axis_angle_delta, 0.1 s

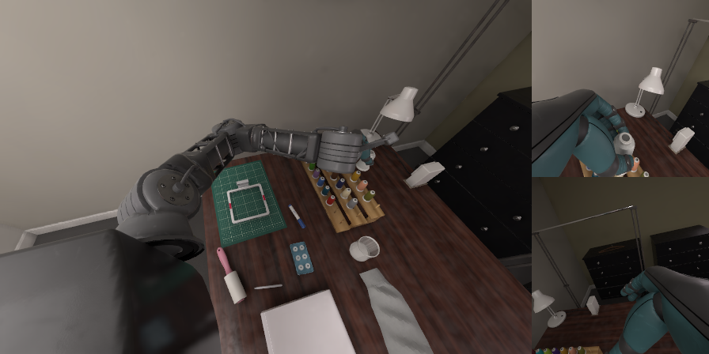R 511 -66 693, 16 71 -69, 98 -22 0, 96, tips 15 -12 123, 21 106 124, 4 106 125, -13 107 122. L 546 320 467, 68 -20 -70, -27 -96 1, 24, tips 15 -27 124, 24 -65 125, 6 -66 125, -10 -43 56. Base. Camera 179 70 846, 15 55 -82, 97 -26 0

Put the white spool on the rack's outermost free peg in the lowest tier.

right position: 0.0 0.0 0.0
left position: 0.3 -0.4 -4.0; rotation: 0.00 0.00 1.00 0.5; gripper: 0.9; thumb: 0.1 -1.5 -0.5; index: -0.1 0.8 -0.2; middle: 0.0 0.8 -0.3; ring: 0.0 0.1 0.0
base: 0.0 0.0 0.0
